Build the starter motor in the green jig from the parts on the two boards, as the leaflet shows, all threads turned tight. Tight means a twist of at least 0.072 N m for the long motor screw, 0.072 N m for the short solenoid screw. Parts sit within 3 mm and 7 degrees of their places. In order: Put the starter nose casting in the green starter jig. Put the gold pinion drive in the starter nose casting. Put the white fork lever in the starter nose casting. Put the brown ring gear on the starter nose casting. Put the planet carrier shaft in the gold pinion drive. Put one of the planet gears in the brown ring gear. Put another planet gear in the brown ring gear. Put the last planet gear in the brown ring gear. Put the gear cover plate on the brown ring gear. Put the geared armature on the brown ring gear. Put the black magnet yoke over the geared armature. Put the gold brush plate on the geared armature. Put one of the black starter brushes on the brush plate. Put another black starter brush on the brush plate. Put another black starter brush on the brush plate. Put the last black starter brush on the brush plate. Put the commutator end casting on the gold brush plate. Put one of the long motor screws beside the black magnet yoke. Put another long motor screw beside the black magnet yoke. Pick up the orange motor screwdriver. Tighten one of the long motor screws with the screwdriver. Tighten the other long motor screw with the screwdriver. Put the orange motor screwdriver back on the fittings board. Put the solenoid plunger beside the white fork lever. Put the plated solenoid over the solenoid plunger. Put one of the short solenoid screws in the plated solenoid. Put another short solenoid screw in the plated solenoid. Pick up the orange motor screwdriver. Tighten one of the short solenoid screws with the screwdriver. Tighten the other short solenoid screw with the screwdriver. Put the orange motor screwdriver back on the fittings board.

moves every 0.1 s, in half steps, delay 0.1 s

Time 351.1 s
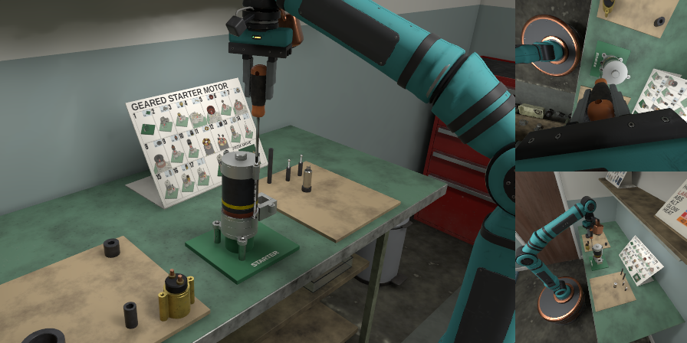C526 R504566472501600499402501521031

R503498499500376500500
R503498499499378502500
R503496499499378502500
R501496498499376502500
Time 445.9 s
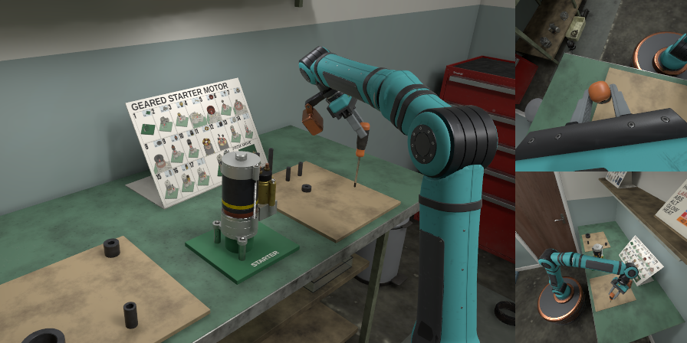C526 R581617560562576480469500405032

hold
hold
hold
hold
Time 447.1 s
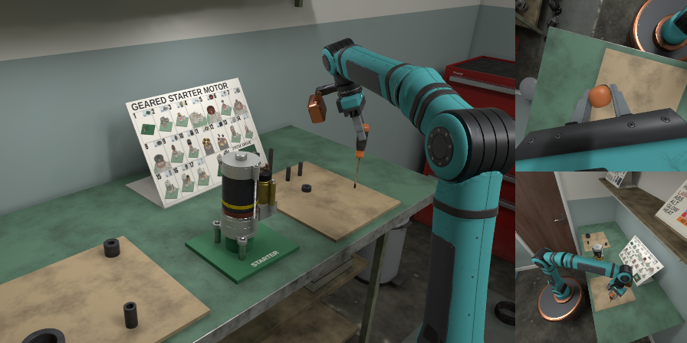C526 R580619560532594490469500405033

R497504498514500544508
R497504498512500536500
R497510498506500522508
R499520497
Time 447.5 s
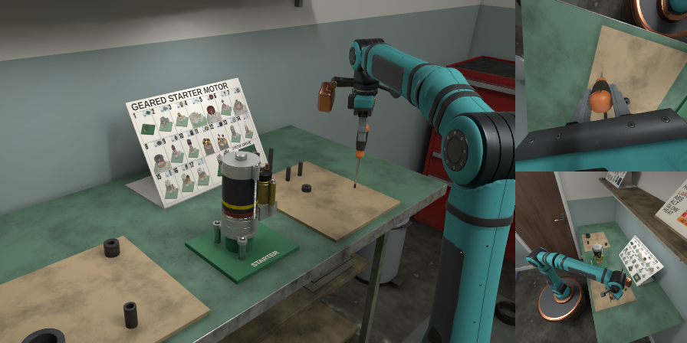C526 R580620560504600499470500405032

R498530499501500503500
R501536498
R501532498
hold
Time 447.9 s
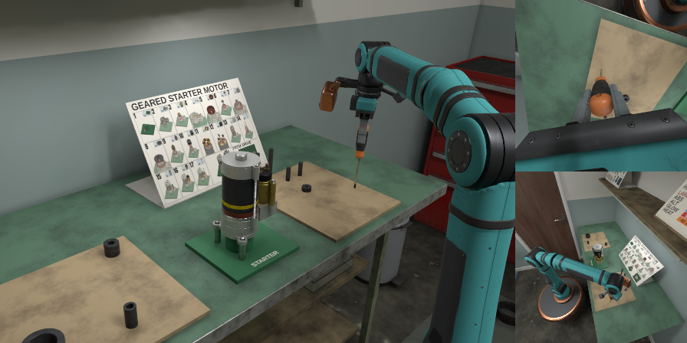C526 R580621560500600501469501405032

R500530500
hold
hold
R500518500498500499490
R498504499498498499500
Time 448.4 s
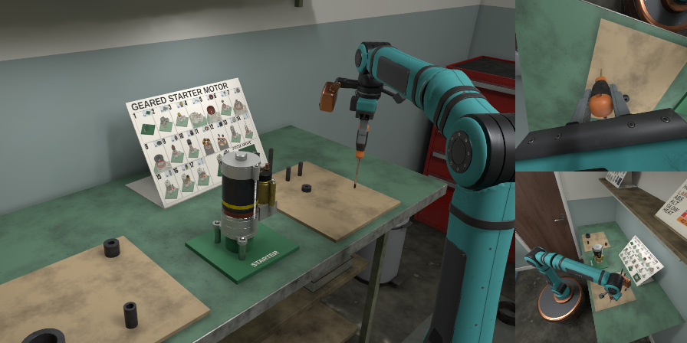C526 R580622560500600501469501405031

R495482493498492499500
R487460479500482500500
R466442454502462501500
R446436433502442501500
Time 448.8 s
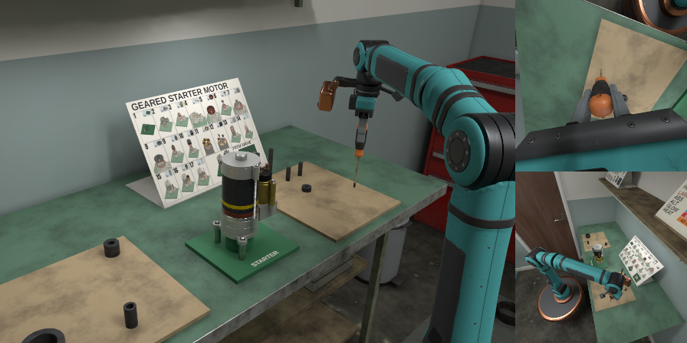C526 R578619559500600500474500403031

R430442420500432500500
R424444414499430502500
R423446412497432501500
R423446412499434502500
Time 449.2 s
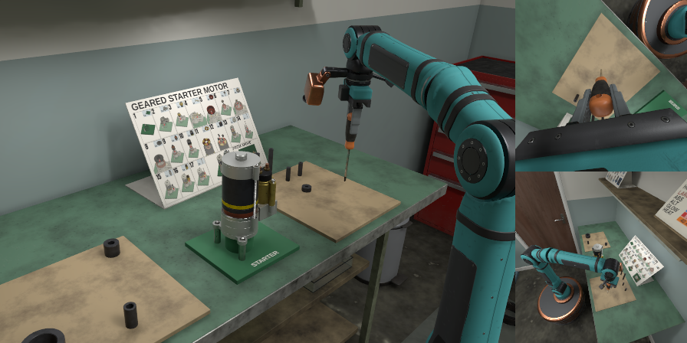C526 R567609546500600501514501401031

R423446412500434500500
R421446411500434500500
R421446411500432500500
R421446411497430501500
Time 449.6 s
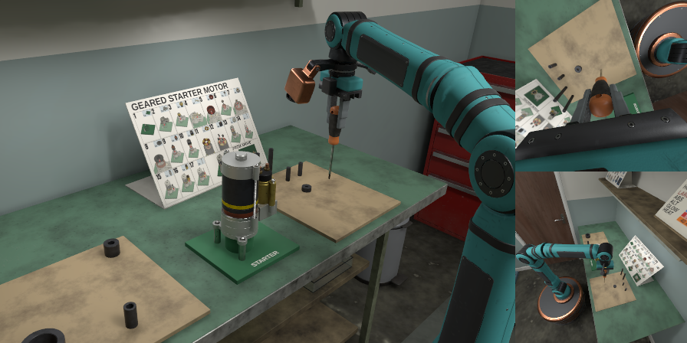C526 R552599530500600501554501416031

R421446411497430501500
R423446412497428501500
R423446412500428500500
R423448412500428500500
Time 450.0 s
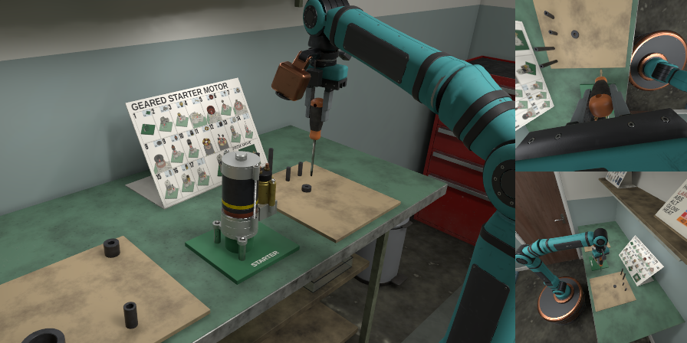C526 R538590513500600500586500449031

R421448411499428502500
R422448413497428501500
R429456422497428501500
R441470433500434500500
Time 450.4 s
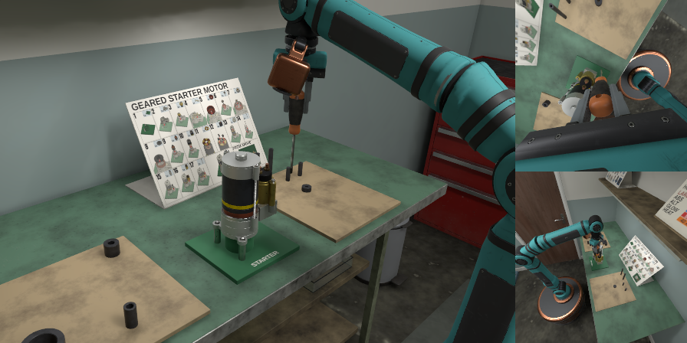C526 R523580497500600501600500493031

R460488453500450500500
R477502471500468500500
R489508487
R497504496499494502500
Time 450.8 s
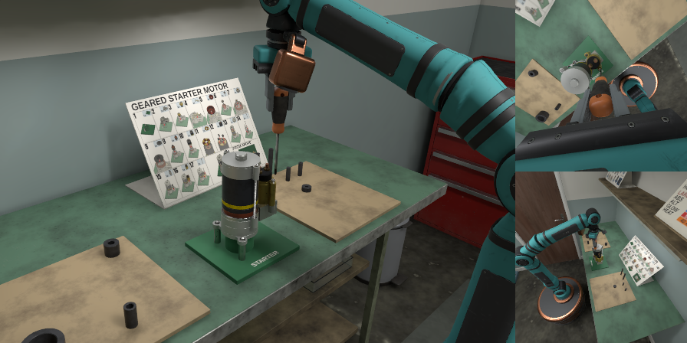C526 R515577488500600501596500527031

R501498498
hold
hold
hold
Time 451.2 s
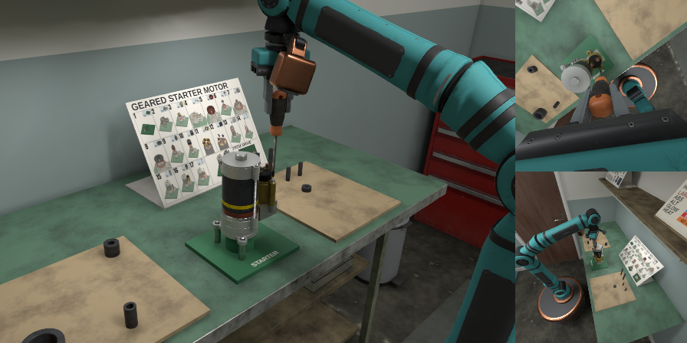C526 R514578487499600500595501530031

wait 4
R501502498
R501508498499500497500
R501512498
R501510498
R501506498
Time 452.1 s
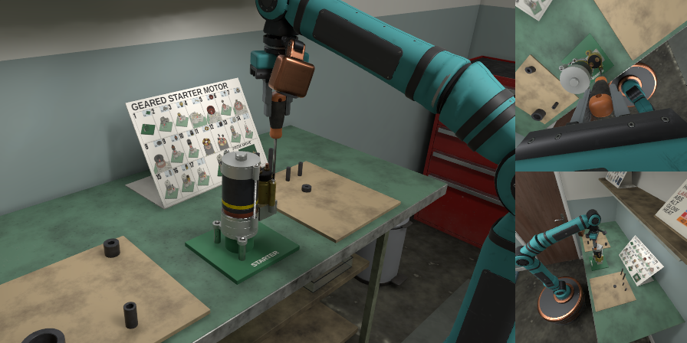C526 R514580487501600500595500530031

hold
hold
R503502499500546500500
R503502499500592500500
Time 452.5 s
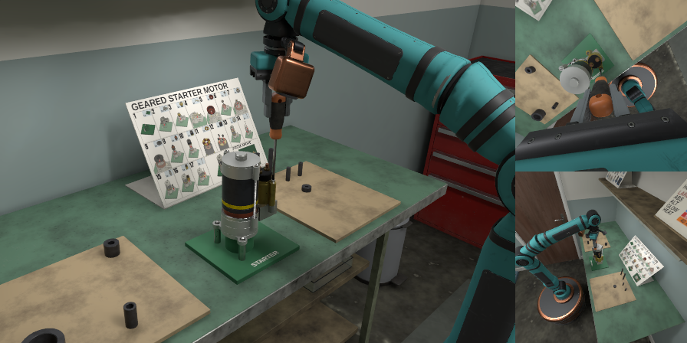C526 R514580487500600500596500529031

R503502499500622500500
R503502499500626500500
R504502497500626500500
R505500496503626499500
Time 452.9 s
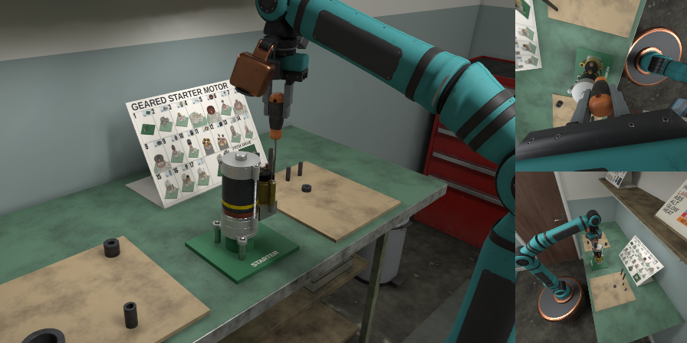C526 R514580487500600499589499455031

R505500496503626499500
R504500497500626500500
R504500497500624500500
R502500497501624498500
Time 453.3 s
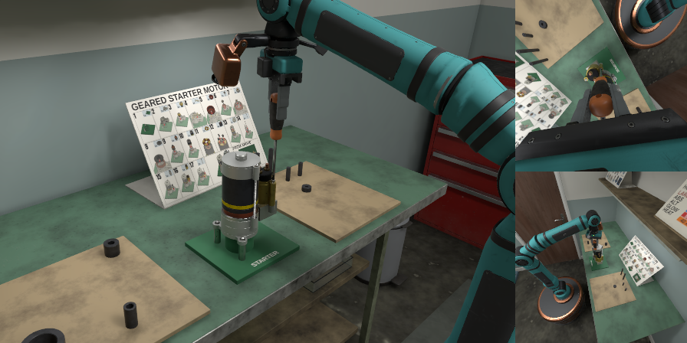C526 R514580487500600500528500404031

R502500497501626498500
R502500497501626498500
R502500497500626500500
R502500497501626498500
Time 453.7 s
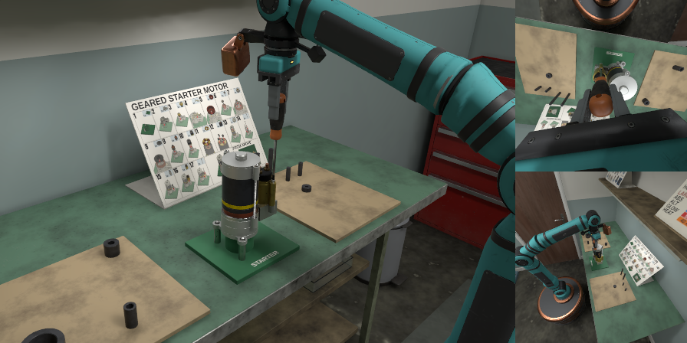C526 R514580487500600500449500414031

R500500496501626498500
R500500496501624498500
R500500496500624500500
R501500498500624500500
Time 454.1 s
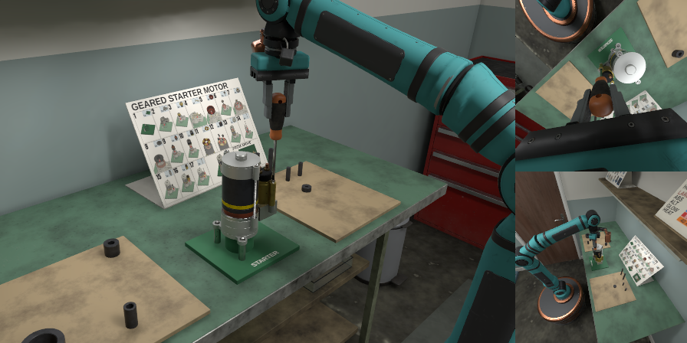C526 R514580487500600501402500478031

R499500497498626499500
R498500499498626499500
R498500499498626499500
R501500498500624500500
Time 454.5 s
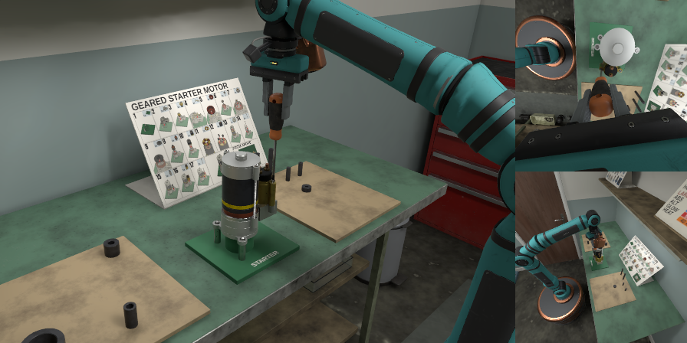C526 R514580487500600500418500557031

R501500498500624500500
R501500498500624500500
R500500500500626500500
R500500500499618502500
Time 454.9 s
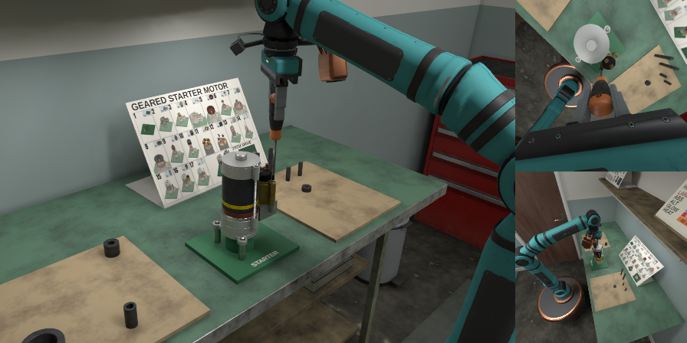C526 R514580487501600501485499599031

R502494501499576502500
R503490499499524502500
R501488498499458502500
R502492497500410500500
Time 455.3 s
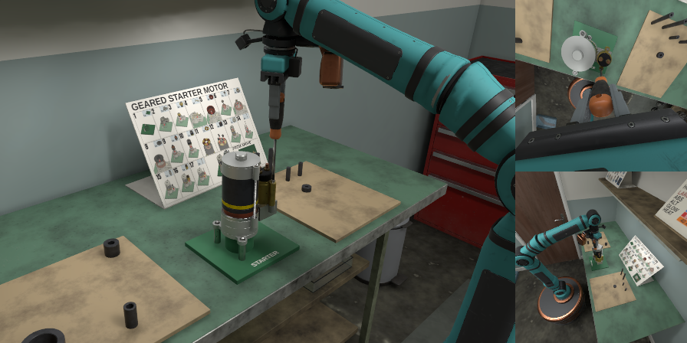C526 R514580487500600500524500597031

R502496497500384500500
R502498497500378500500
R502496497500376500500
R502496497502374501500
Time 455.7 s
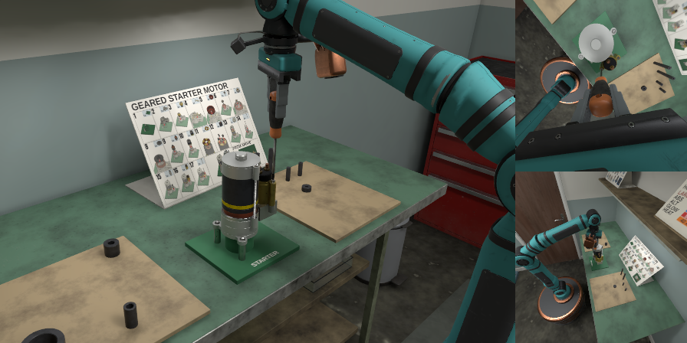C526 R514579487501600499453501588031

R502496497502374501500
R504498497500376500500
R504498497500376500500
R503498499499376502500
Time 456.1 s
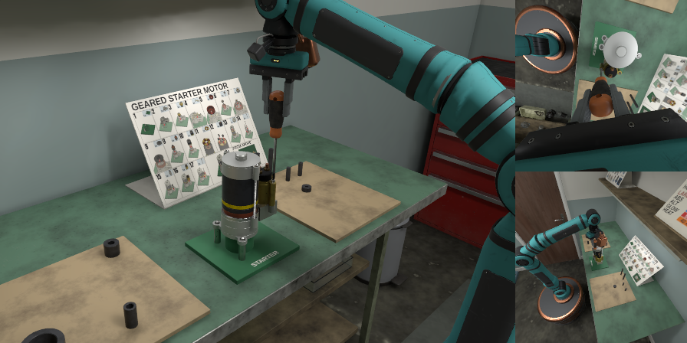C526 R514579487501600500403501526031

R504498497499376502500
R505498498499376502500
R503498499500374500500
R503496499500374500500
